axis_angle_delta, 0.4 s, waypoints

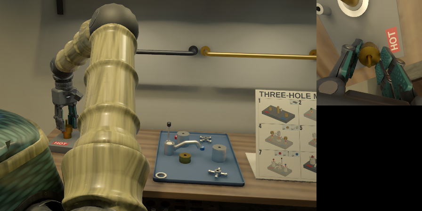R 764 314 86, 0 0 -100, -90 44 0, 38. Base. Camera -204 -393 536, 90 31 -30, 33 -94 2

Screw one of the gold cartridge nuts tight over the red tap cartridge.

position: 0.0 -0.1 -0.2; rotation: 0.07 0.06 1.00 0.3; gripper: 5.5
base: 0.0 0.0 0.0
